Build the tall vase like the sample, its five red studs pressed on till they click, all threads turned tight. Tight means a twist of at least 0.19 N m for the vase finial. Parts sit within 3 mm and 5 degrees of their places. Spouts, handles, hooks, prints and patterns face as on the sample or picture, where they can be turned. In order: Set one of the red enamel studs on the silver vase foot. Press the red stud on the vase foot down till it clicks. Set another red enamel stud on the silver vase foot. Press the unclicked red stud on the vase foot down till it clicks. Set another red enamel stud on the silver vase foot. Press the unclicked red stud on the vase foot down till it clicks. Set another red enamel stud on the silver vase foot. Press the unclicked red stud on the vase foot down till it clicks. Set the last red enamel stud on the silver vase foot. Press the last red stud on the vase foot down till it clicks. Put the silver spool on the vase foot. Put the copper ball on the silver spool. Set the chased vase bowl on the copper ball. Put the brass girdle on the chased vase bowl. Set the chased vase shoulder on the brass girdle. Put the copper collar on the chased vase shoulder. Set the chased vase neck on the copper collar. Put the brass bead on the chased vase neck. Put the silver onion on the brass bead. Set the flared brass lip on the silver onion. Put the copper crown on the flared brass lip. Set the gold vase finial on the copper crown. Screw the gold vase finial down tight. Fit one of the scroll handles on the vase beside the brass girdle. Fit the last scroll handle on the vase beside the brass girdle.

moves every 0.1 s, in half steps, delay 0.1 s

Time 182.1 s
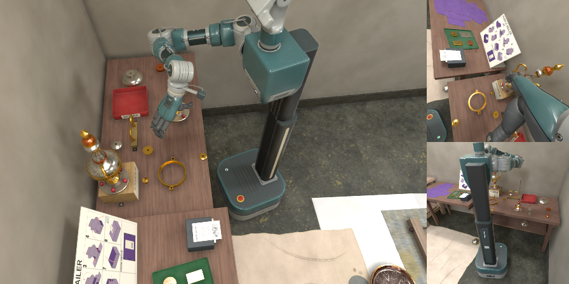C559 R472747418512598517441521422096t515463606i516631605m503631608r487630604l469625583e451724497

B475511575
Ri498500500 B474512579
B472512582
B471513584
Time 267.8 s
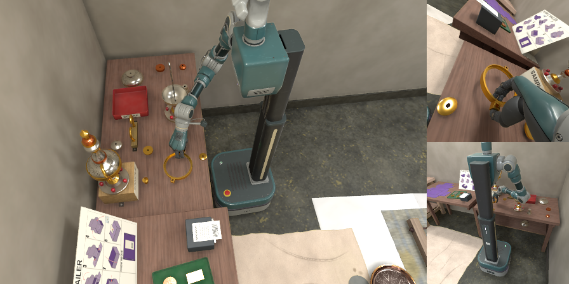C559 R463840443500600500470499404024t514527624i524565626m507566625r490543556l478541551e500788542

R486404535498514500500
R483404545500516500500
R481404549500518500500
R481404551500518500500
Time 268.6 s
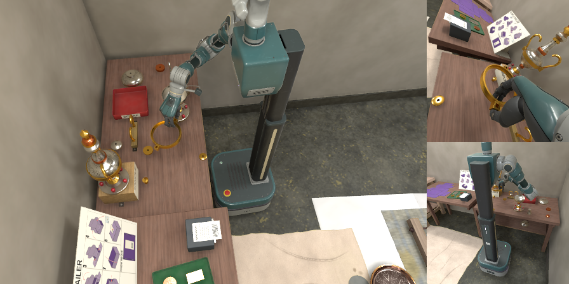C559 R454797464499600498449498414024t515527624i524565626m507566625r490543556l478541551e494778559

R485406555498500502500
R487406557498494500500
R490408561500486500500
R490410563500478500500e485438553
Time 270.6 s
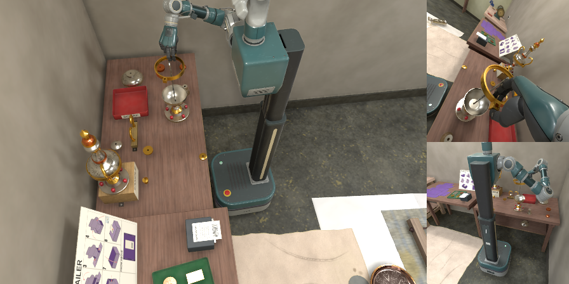C559 R453776534499600494481493402024t515527624i524565626m507566625r490543556l478541551e525763584

R504598498500502502500
R502598498
R502598498
R502596498
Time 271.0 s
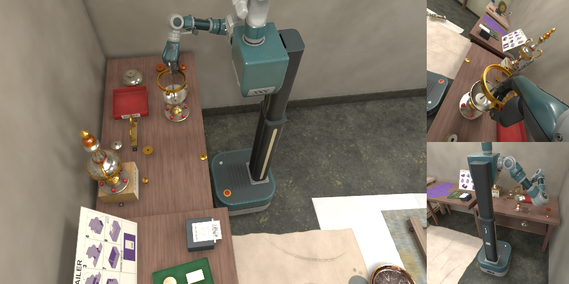C559 R453798534499600494480493402023t515527624i524565626m507566625r490543556l478541551e532770578

R502580498500500500500
R502560498
R502534498
hold
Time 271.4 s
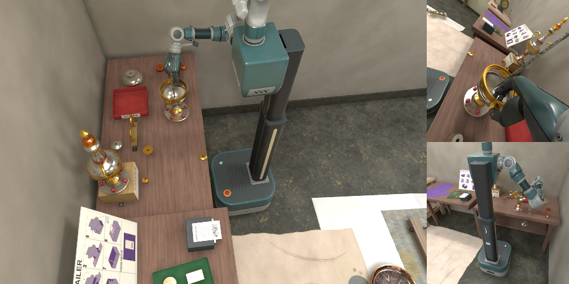C559 R453812534499600494480494402023t515527624i524565626m507566625r490543556l478541551e534773575

hold
hold
R502498498
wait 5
R500496498
hold
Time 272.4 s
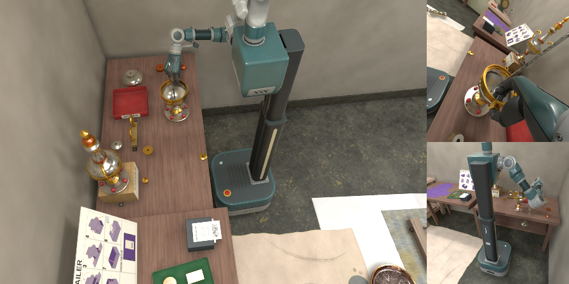C559 R453812534499600494480494402023t515527624i524565626m507566625r490543556l478541551e534773575

hold
hold
R502508500t504524492i498486495
R500518500498498502500
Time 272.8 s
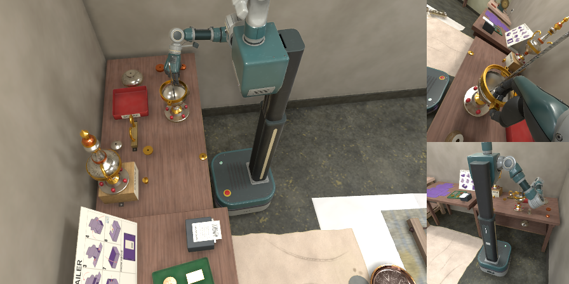C559 R453812534499600494480494402023t515527624i524565626m507566625r490543556l478541551e534773575

R502520500
R502516498
R502512498
R500510498
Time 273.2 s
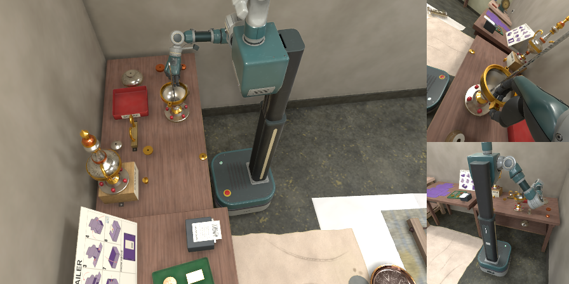C559 R453816534498600493481493402023t515527624i524566626m507566625r490543556l478541551e535774574

R502506498
R502502498
hold
hold
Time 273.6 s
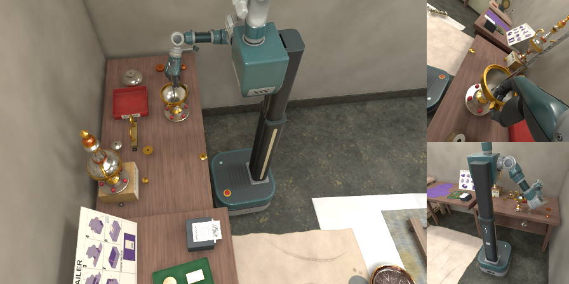C559 R452817534498600493481493402023t515527624i524566626m507566625r490543556l478541551e535774574

hold
Rt502512497i499493498m499494498
Rt500499500i500499500m500499500
Ri500501500m500501500
Rt500499500i500502500m500502500
Rt500499500i500502500m500502500
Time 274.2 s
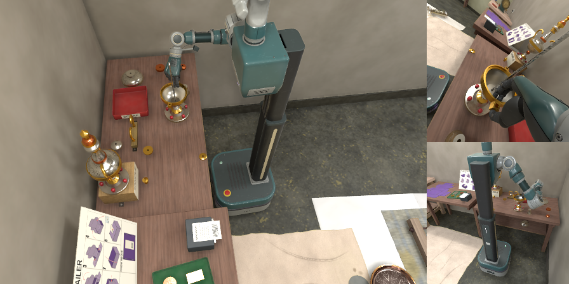C559 R452817534498600493481493402028t515525624i524568626m507568626r490543556l478541551e535774574

Rt500498500i500503500m500503500
Rt500493500i500506500m500506500r500500503l500499501
Rt500494500r500499504l501498505
Rt500496500r500498507l500499504
Ri499501500l500499503
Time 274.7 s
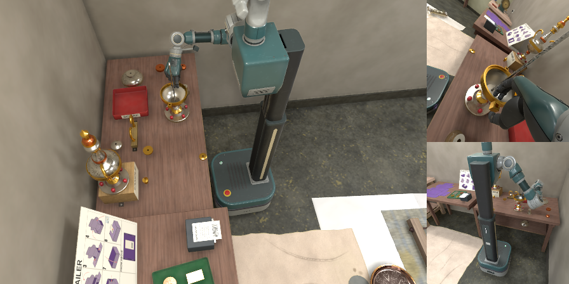C559 R453817534498600493481493402039t515519624i524573626m507574626r490542559l478540554e535774574

Rm499500500r499501503l500500502
Rr500500502
R502490500t500501500r500500502l501500502
R502472500r500499503
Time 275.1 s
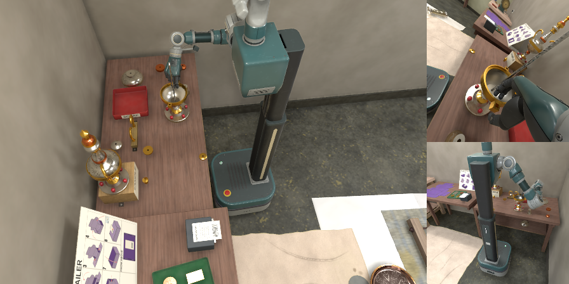C559 R453817534498600493481493402040t515519624i523574626m506574626r490542563l478540557e535774574

R500456502500504500500r500500502l500500502
R494450506500508498500r500499501l500500502
R489460511500514496500
R487478509500516496500
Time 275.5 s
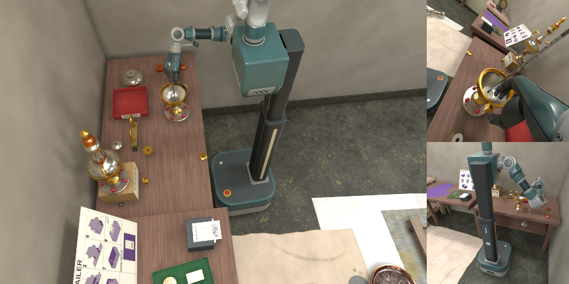C559 R452809535498600493478493403040t515520624i523574626m506574626r490541566l478539559e534772576

R490492507500512496500
R496498502500506498500
hold
hold
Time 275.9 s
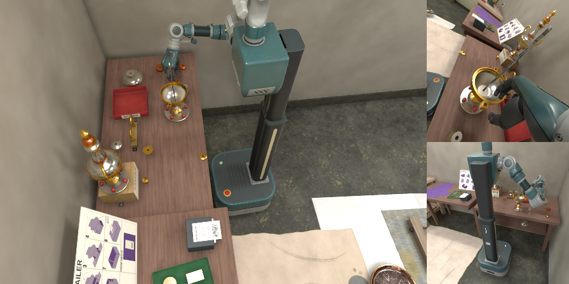C559 R450807537500600493469493405039t515520624i523574626m506574626r490540566l478539559e533772576

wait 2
Rt500499500i500502500m500499499
Rt500492501i499509501m499490495
Rt500481501i496521501m499478479
Rt500473499i493525499m500472461
Rt500476498i494522497m501480456
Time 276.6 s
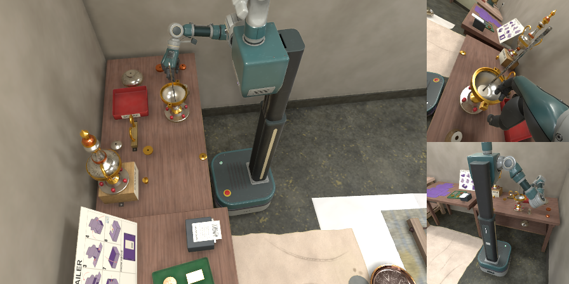C559 R450807537500600493469493405051t515508626i521589627m505557612r490540566l478539559e533772576

Ri495512497m501493472
Ri498505498m501499488
Rm500500496
Rt500499500
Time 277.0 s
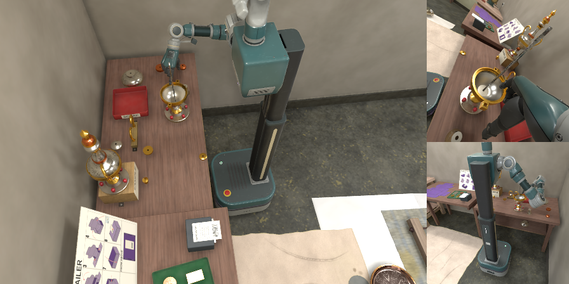C559 R450807537500600493469493405071t515489623i515605624m506544576r490540566l478539559e533772576

hold
hold
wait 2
R490504507500512498500t500504501i500492502
R477510515500524494500t500509502i500486502
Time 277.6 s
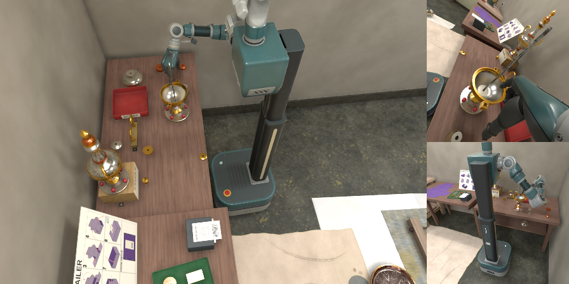C559 R450807537500600493469493405072t515488623i515606624m506544574r490540566l478539559e533772576

R461516524498538492500t500514501i500484501
R452520533495550490500t500512501i500494500e487520479
R446524539493558488500i500496500
R442526542491560489500t500500499
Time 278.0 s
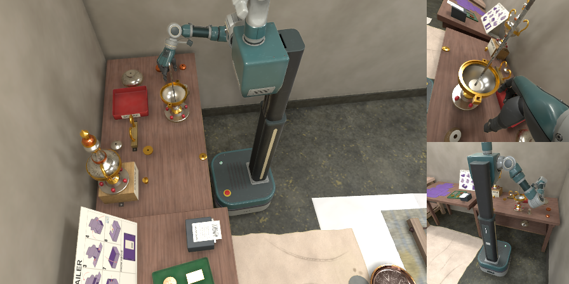C559 R442810542504599490446494416050t515501626i515590625m506544574r490540566l478539559e531774574

R440526542491562489500t500501500i500491500m500500499r500500499l501500499
R441526544489562491500t500500499i500499500m501500500r500501500l501500500
R441526544490562493500t500502500i500498500m500500501
R441528544488562493500t500511500i500492500m500500498r500500499l500500499
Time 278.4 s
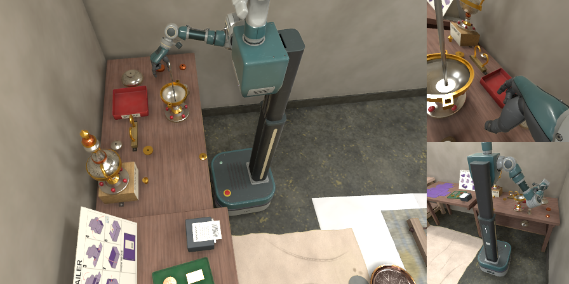C559 R428817552506597478411495454046t515503625i515586626m507544574r490540566l479539559e526779568

R441528544486562495500t500502500i500502500m499500500r500499500l500499500
R441526546486562497500
R441526546486562499500m500500501r500500501l500500501
R441528546486562501500
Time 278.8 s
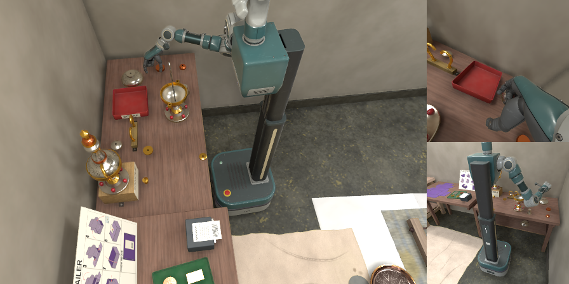C559 R414823562498594466400497498044t515507625i515587626m506544574r490540566l479539559e519783561

R441530546484562503500e455520453
R439528546484562503500
R439528544484560505500
R441528544485560509500
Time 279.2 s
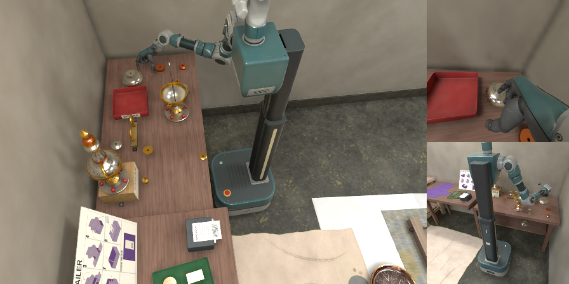C559 R402828570482590460407498537045t515506624i515588626m506544574r490540566l479539560e511786554

R444528541487558509500
R450524535489552509500
R461518524493540508500
R475512516496528506500
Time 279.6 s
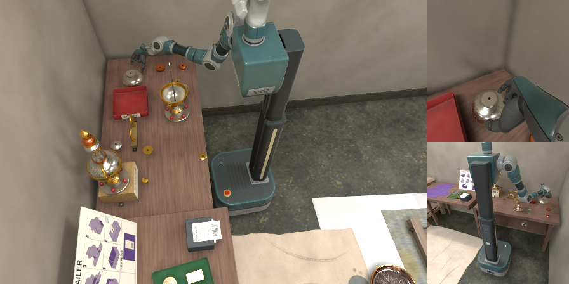C559 R389834579461584461430500571045t515506624i515588626m506544574r490540566l479539560e500787544

R489504509
R498498502500506502500
hold
hold
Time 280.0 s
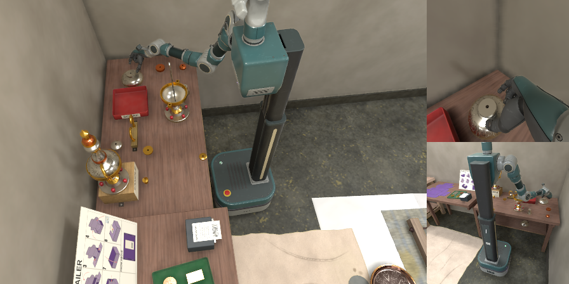C559 R385836581454581465440500580045t515506624i515588626m506544574r490540566l479539560e496787541

hold
hold
hold
R492516493
R483532487
